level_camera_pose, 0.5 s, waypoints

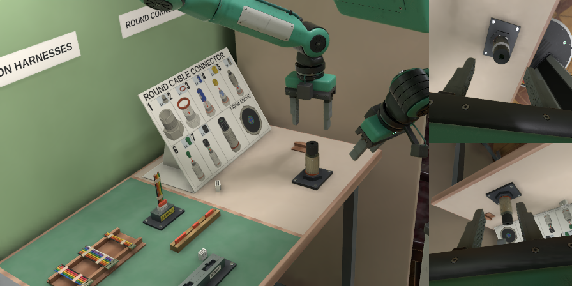R 279 573 1006, -29 83 48, -85 0 -53, 45. L 187 565 1155, 1 100 0, 86 -1 -51, 70. Base. Camera 1528, -4 46 89, 100 9 0
R570643501471583548415500447045 L547641539501600500586499449070 B500500500

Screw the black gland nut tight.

L546640539501600500586499449070
